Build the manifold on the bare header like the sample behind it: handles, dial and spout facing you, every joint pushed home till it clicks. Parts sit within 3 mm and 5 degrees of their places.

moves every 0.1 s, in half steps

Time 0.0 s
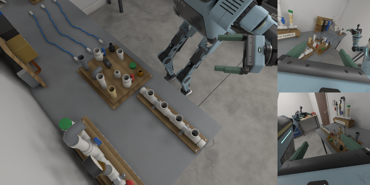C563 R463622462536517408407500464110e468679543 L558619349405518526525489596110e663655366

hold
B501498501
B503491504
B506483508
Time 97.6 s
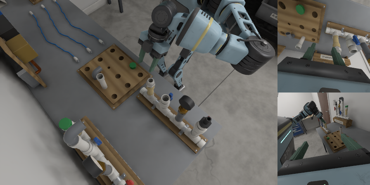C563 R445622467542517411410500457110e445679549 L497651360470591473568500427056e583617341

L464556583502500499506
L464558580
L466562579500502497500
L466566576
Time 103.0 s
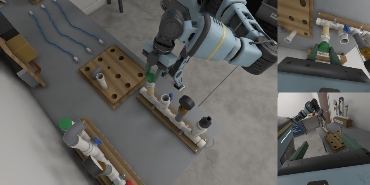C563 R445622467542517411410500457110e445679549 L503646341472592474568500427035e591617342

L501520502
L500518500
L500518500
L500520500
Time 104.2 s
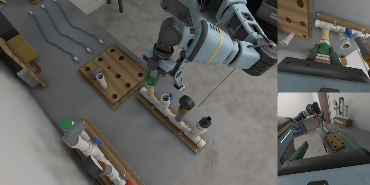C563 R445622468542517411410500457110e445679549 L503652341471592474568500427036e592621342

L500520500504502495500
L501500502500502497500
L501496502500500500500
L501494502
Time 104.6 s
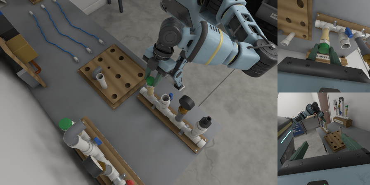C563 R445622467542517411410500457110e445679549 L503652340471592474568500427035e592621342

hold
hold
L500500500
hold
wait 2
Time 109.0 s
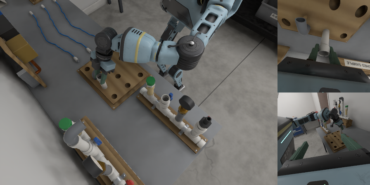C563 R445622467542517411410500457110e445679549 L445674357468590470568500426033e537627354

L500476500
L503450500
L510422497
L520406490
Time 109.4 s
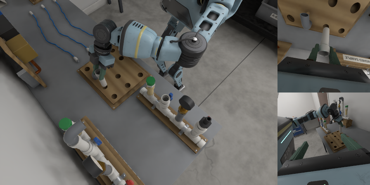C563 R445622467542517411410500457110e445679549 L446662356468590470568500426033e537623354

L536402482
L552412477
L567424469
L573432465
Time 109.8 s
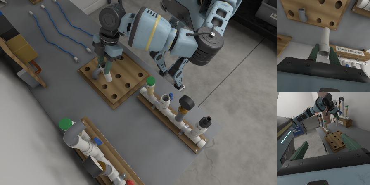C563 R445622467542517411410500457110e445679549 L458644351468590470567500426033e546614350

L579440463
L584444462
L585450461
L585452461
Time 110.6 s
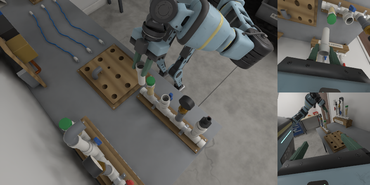C563 R445622467542517411410500457110e445679549 L495624333468590470567500426033e578610343

L594484457
L593502458
L578530464e582524505
L555554473502500499500e569526507
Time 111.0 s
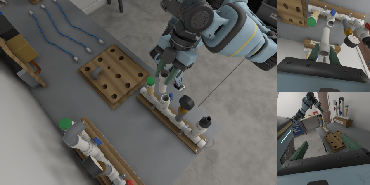C563 R445622467542517411410500457110e445679549 L513626325468590470567500426033e596614343

L530554483
L513540493
L502520499
L498510501
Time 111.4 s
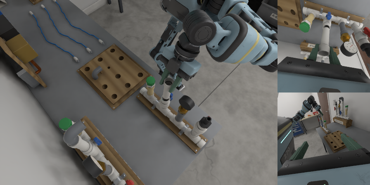C563 R445622467542517411410500457110e445679549 L516634324468590470567500426033e602617344

hold
hold
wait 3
L499508498
L500516497
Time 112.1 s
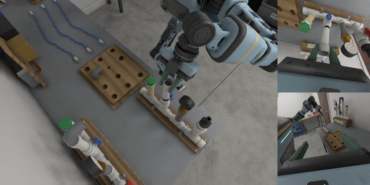C563 R445622467542517411410500457110e445679549 L515635324468590470567500426033e603618344

L500520497
L500520500
L500522500
L500526500
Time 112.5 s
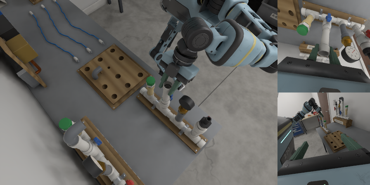C563 R445622467542517411410500457110e445679549 L515640324468590470568500426033e604619344

L500530500
L499528498502500499500
L499532498503500498500
L498542497505500494500
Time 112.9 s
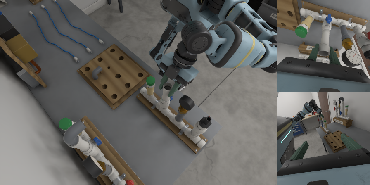C563 R445622468542517411410500457110e445679549 L515642324467590470568500426033e605620344

L498546497
L499550496
hold
L498546497
L498524497505500496500
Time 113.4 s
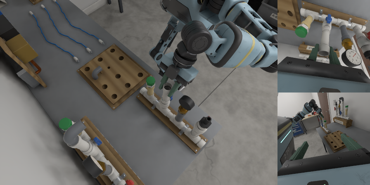C563 R445622468542517411410500457110e445679549 L515642324467590470568500426033e605620344

L499502498502500499500
L500498500
hold
hold
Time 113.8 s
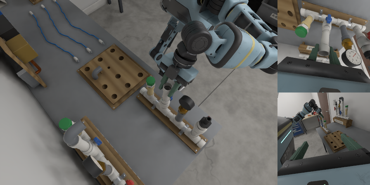C563 R445622467542517411410500457110e445679549 L515642324467590470568500426033e605621344

hold
L500496500500500500519
hold
L500498500
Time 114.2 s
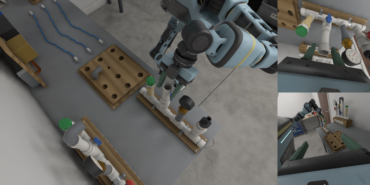C563 R445622467542517411410500457110e445679549 L515641324467590470568500426052e605620344

hold
L500498500
L504472505
L504446512
L482438530e468470496
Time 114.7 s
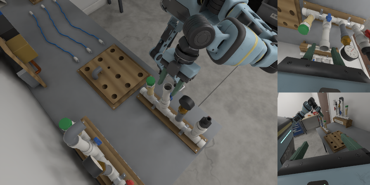C563 R445622467542517411410500457110e445679549 L516636325467590470568500426052e604619344

L452448547
L428480557
L414514559
L410536557
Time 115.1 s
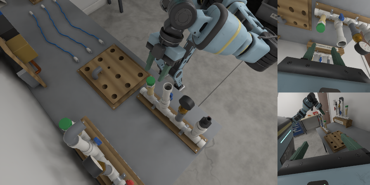C563 R445622467542517411410500457110e445679549 L502631336468590470568500426052e589614342

L413544553e418498500
L411548551e421500503
L413550550
L416554551
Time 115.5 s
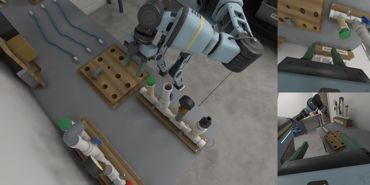C563 R445622467542517411410500457110e445679549 L484641347468590470568500427052e572614342

L417556550498500501500
L416556548
L415554549
L415556549
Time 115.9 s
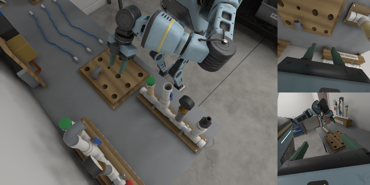C563 R445622467542518411410500457110e445679549 L466653357468590470568500427052e553618346

L416556548
L415556546
L417556545
L420554543
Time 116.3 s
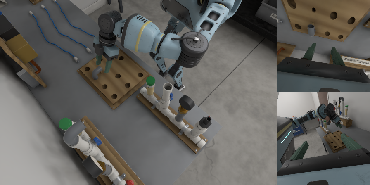C563 R445622467542518411410500457110e445679549 L447664367468590470568500427052e536623355

L425554539
L446542524
L468534511
L487518502
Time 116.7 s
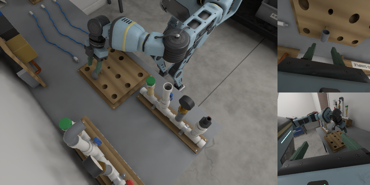C563 R445622467542517411410500457110e445679549 L435674373468590470568500427052e525627363

L496510501
hold
hold
hold
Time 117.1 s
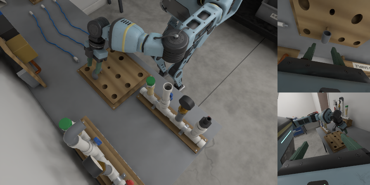C563 R445622467542517411410500457110e445679549 L435675373468590470568500427052e525628364

L498520497
L493540493498500501492
L490552493
L493548493500500500497
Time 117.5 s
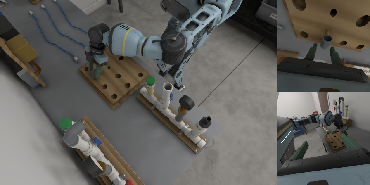C563 R445622467542517411410500457110e445679549 L433684372467589470568500427041e524631364

L494536495
L496522495
L497512500
L499506498
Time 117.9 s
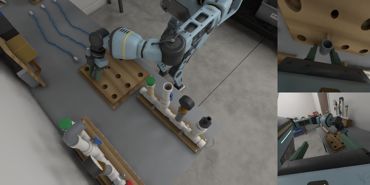C563 R445622467542517411410500457110e445679549 L433688371467590470568500427041e524634365

hold
hold
L500500500500500500460
hold
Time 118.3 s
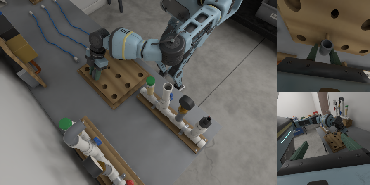C563 R445622467542517411410500457110e445679549 L433688371467590470568500427030e524634365

hold
hold
L500496500
L503474500
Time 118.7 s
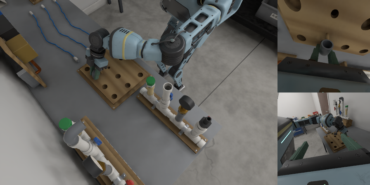C563 R445622467542517411410500457110e445679549 L433688371467590470568500427026e524634365

L508446497
L528426485
L555422470
L571424459
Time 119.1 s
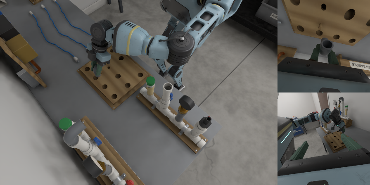C563 R445622467542517411410500457110e445679549 L441672367467589470568500427026e529627360

L579430456
L582434453
L582436453
L582436453
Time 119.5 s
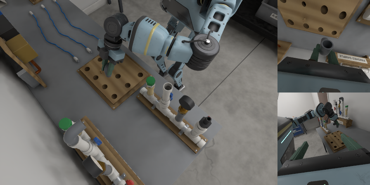C563 R445622467542517411410500457110e445679549 L458658357467589470568500427026e546621349

L585436454
L585438454
L582438453
L582438453
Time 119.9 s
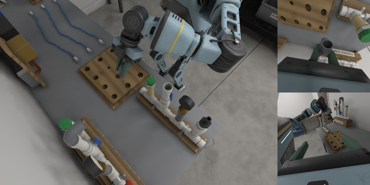C563 R445622467542517411410500457110e445679549 L476644347467589469568500427026e563616344

L584438452
L587440453502500499500e581480493
L587442453
L587444453
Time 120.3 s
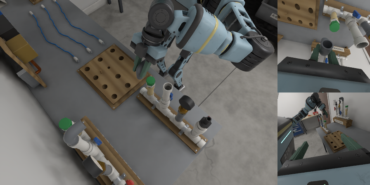C563 R445622467542517411410500457110e445679549 L494631337467590470568500426026e580612342

L588448451
L590456450
L585468451
L565486463
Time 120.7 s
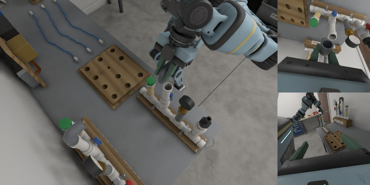C563 R445622467542517411410500457110e445679549 L513623327467589470568500426026e595613343

L540500476
L519508489
L506506495
L502504499
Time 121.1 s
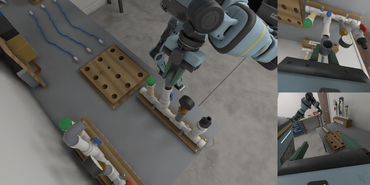C563 R445622467542517411410500457110e445679549 L516624325467590470568500426026e600614344

hold
hold
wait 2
L497508500
L496518498
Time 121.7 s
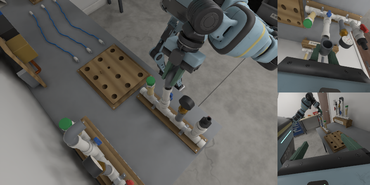C563 R445622467542517411410500457110e445679549 L516625325467590470568500426026e600615344

L499520498
L500520500
L500522500
L500526500
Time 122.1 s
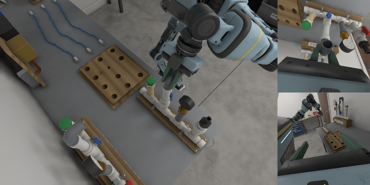C563 R445622467542517411410500457110e445679549 L516630324467590470568500427026e602616344

L499528498
L499530498502500499500
L499532498505500496500
L499542498505500494500e501500502
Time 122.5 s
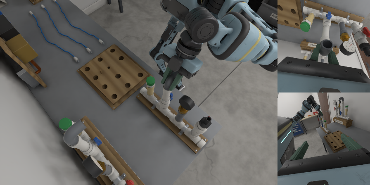C563 R445622468542517411410500457110e445679549 L516632324467589469568500427026e603618344

L498546497507500493500e503502500
L498550497
hold
L498546497
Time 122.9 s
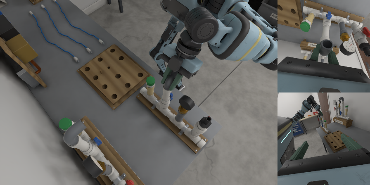C563 R445622468542517411410500457110e445679549 L516632324467589469568500427026e603617344

L499524498505500496500
L499504498502500499500
L497498500
hold
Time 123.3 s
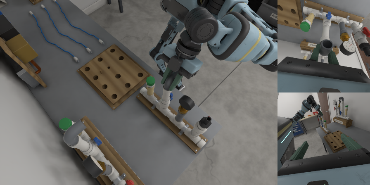C563 R445622467542517411410500457110e445679549 L516632324467589469568500427026e603617344

hold
hold
L498498501500500500518
hold
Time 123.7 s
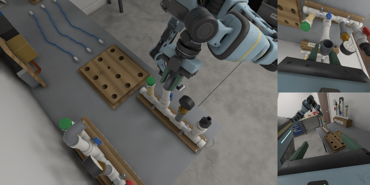C563 R445622467542517411410500457110e445679549 L516632324467589469568500427040e603617344

hold
hold
L502496499
L505478504
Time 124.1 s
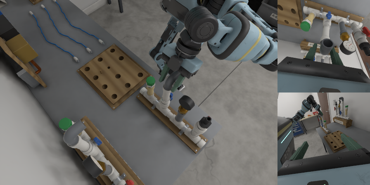C563 R445622467542517411410500457110e445679549 L516631324467589469568500427044e603617344

L510454510
L518434519
L528428529502500499511
L543444546
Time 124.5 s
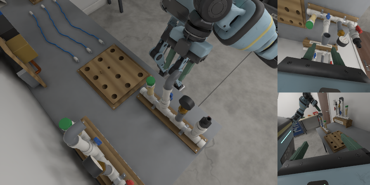C563 R445622467542517411410500457110e445679549 L521618329467590470568500427055e602613344

L553466560500500500540
L559486566500500500538
L560498563500500500540
L548502547500500500526
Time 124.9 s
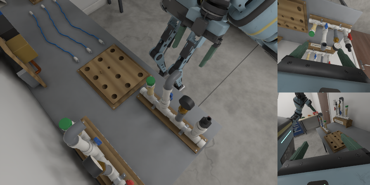C563 R445622467542517411410500457110e445679549 L533615343467589469568499427105e609613346

L532502531
L516502516
hold
hold
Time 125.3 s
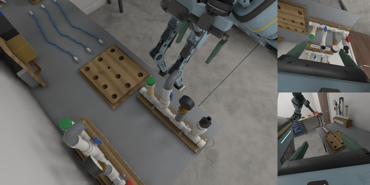C563 R445622467542517411410500457110e445679549 L536615346467589469568499427110e613614348

hold
hold
hold
hold
